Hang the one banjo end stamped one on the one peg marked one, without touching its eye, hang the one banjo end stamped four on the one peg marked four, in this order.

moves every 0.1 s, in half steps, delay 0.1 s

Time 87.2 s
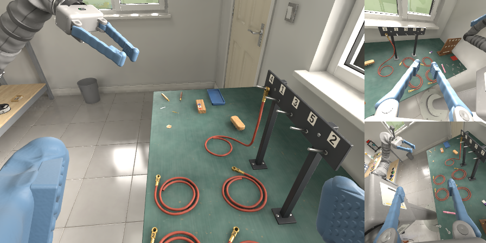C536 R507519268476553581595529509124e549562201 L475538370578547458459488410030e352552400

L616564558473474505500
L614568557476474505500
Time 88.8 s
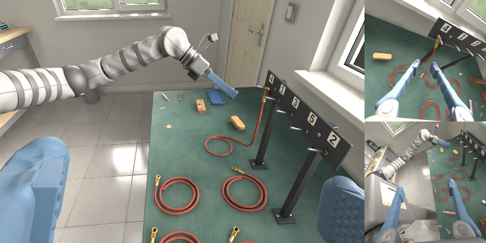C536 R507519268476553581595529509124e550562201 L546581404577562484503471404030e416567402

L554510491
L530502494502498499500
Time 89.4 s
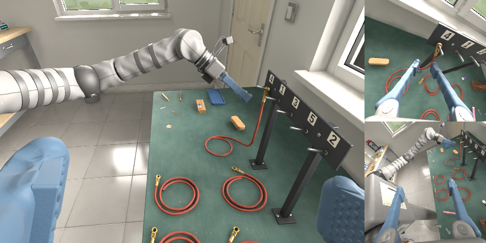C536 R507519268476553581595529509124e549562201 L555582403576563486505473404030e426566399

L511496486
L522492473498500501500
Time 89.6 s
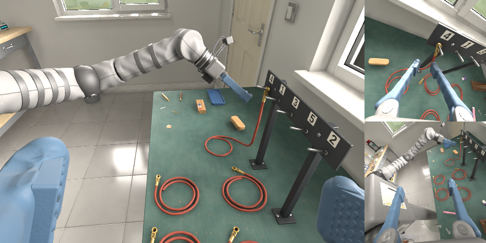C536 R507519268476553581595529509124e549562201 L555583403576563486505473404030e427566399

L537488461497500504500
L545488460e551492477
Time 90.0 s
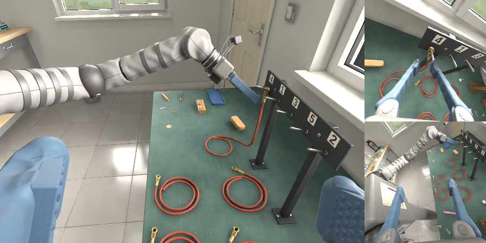C536 R507519268476553581595529509124e549562201 L562581397575564485505472404030e434564396

L537506493
L530508498
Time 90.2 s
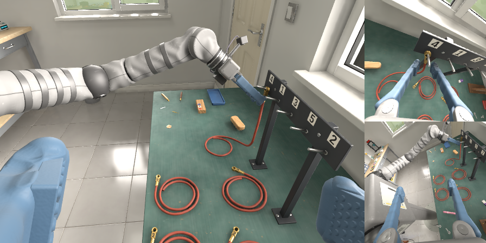C536 R507519268476553581595529509124e549562201 L565581396575564484505471404030e437564394

L520504499
hold
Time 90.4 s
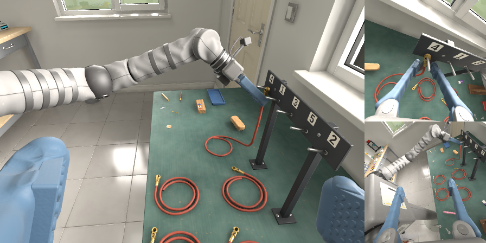C536 R507519268476553581595529509124e549562201 L567582396575564484505471404030e439563393

hold
hold
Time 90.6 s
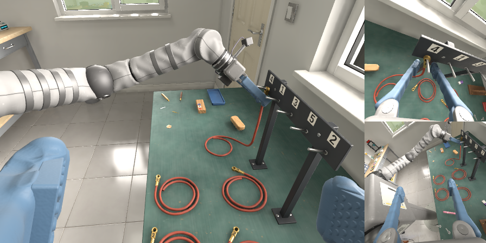C536 R507519268476553581595529509124e549562201 L568582396575564484505471404030e439563393

L501500502500500500470
hold
hold
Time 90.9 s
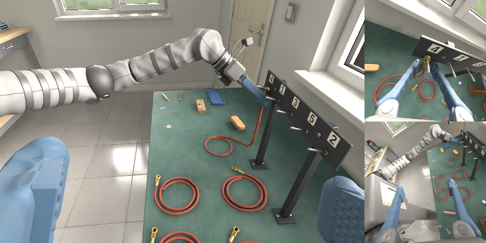C536 R507519268476553581595529509124e549562201 L568582396575564484505471404030e439563393

L500500500
hold
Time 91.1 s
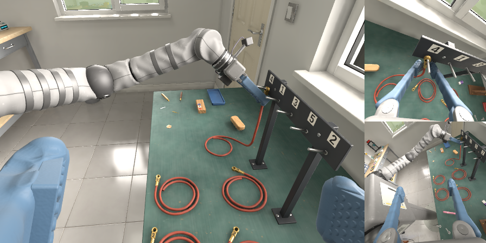C536 R507519268476553581595529509124e549562201 L568582396575564484505471404009e439563393

hold
hold
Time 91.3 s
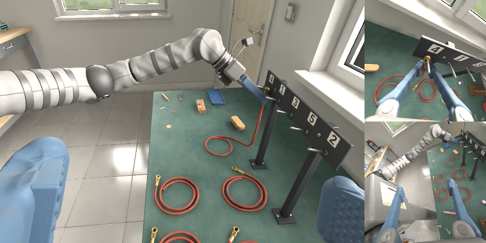C536 R507519268476553581595529509124e549562201 L568582396575564484505471404008e439563393

L496500500502498504500
L494498501501496506500
L491498500501494511500
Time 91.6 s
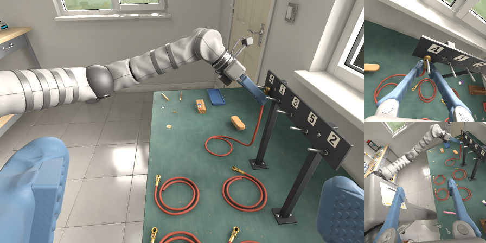C536 R507519268476553581595529509124e549562201 L568582396575564485505471404008e439563393

L491496500501494511500
L489496501501494511500
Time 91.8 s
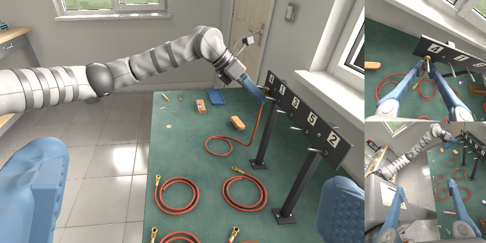C536 R507519268476553581595529509124e549562201 L567581396573567487509472404008e440561393

L489496501500496509500
L489496501501496511500
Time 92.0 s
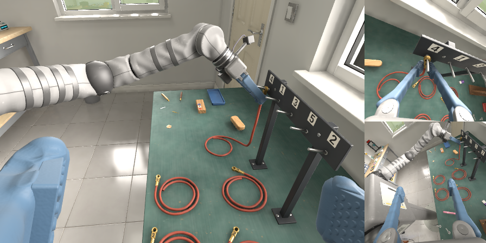C536 R507519268476553581595529509124e549562201 L566581396571569488511472405008e440560394

L491496500501496511500
L488494499501496511500
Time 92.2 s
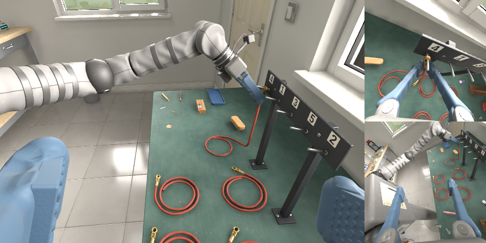C536 R507519268476553581595529509124e549562201 L565581396569571489513473405008e440558394

L487496497503496510500
L479492499502496508500
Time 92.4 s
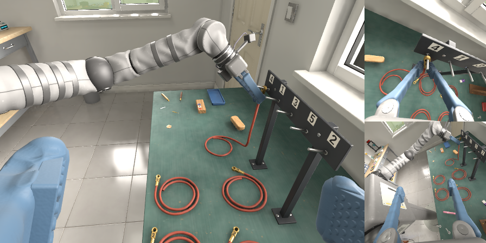C536 R507519268476553581595529509124e549562201 L564581396568573489514473405008e441558394

L472488498502496508500
L456484497
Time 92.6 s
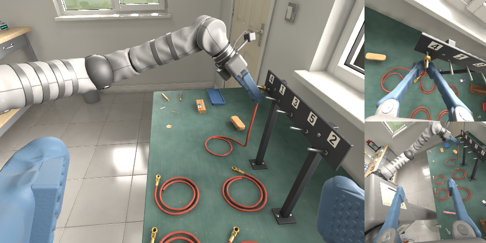C536 R507519268476553581595529509124e549562201 L562580396566575491516474405008e440556395

L446480491
L449480474
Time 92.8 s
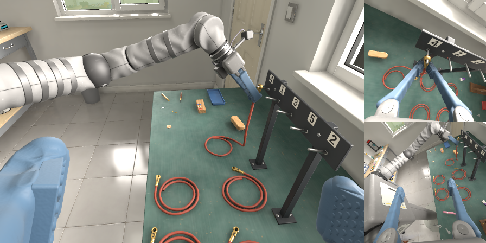C536 R507519268476553581595529509124e549562201 L559579395565575492517475405008e438555396

L461484450
L480490425
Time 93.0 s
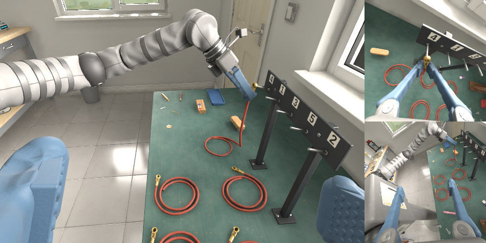C536 R507519268476553581595529509124e549563201 L554577392565575492517475405008e433556399

L495494411
L507498420
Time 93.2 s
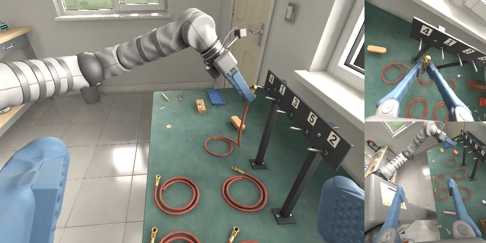C536 R507519268476553581595529509124e549563201 L553576387565576492517475405008e433556399

L514502439
L515504468
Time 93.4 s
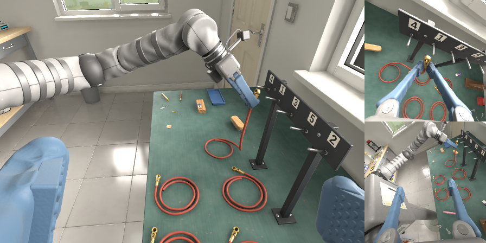C536 R507519268476553581595529509124e549562201 L554576380565576492517475405008e435556398

L510502484
hold
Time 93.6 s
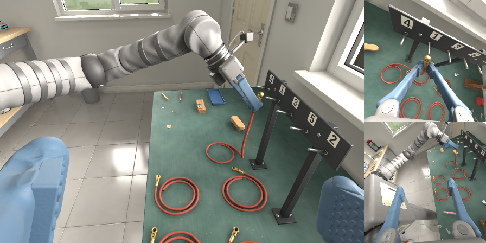C536 R507519268476553581595529509124e549562201 L555577378565576492517475405008e436556397

hold
hold
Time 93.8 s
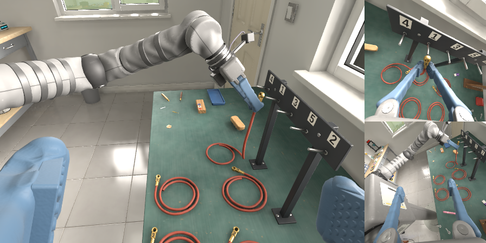C536 R507519268476553581595529509124e549562201 L556576378565576492517475405008e436556397

L506504499
L513508500
L520510499498500501500
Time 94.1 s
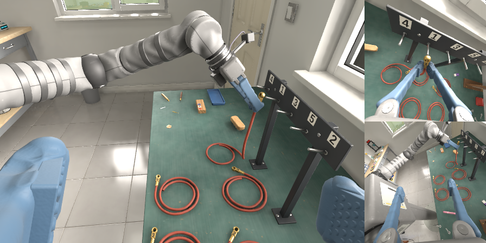C536 R507519268476553581595529509124e549562201 L556577378565576491517475405008e437556396

L522510500
L522508500
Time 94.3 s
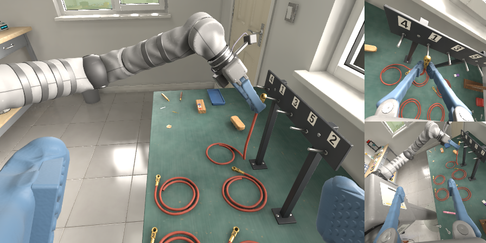C536 R507519268476553581595529509124e549562201 L558578378564576491517474405008e438557396

L521508503
L526510503
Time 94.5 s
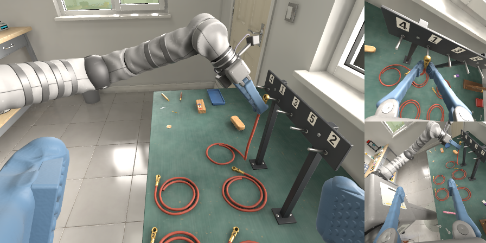C536 R507519268476553581595529509124e549562201 L560578378564576491517474405008e439557395

L530512503
L534512501
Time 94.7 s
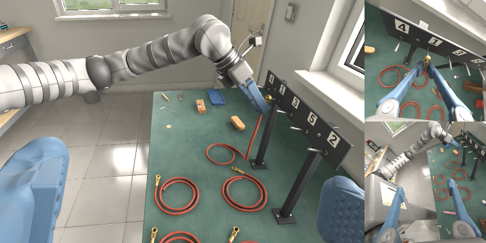C536 R507519268476553581595529509124e549562201 L562579378564576491517474405008e441557394

L532512502502498499500
L523508502
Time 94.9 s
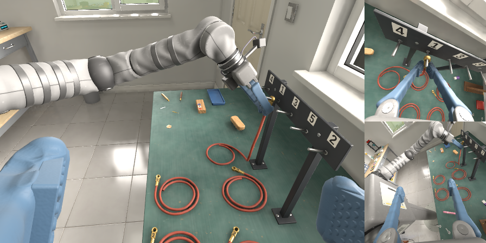C536 R507519268476553581595529509124e549562201 L565580378564576491517474405008e444556392

hold
hold
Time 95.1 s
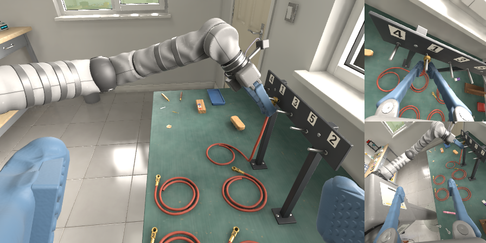C536 R507519268476553581595529509124e549562201 L567581378565576492518474405008e445556391

hold
hold
L500500500500500500515
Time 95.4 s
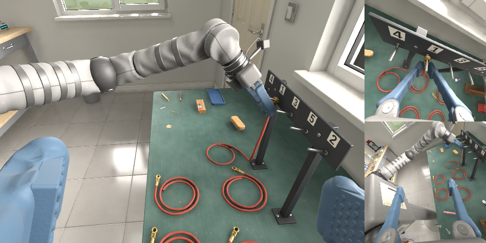C536 R507519268476553581595529509124e549562201 L567581378565576492518475405008e445556391

hold
hold
hold
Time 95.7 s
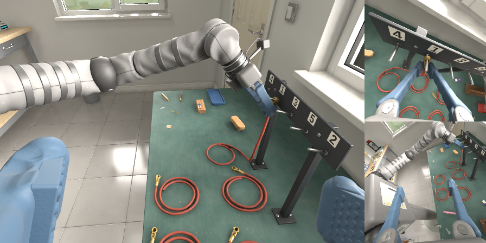C536 R507519268476553581595529509124e549562201 L567581378565576492518475405015e445556391

hold
hold
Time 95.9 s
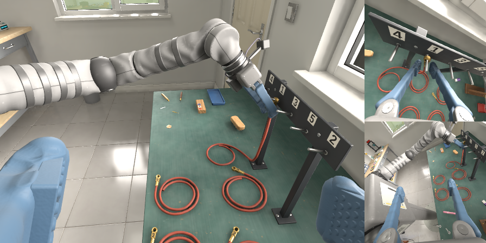C536 R507519268476553581595529509124e549562201 L567581378565576492518475405023e445556391

L487498500
L465492497
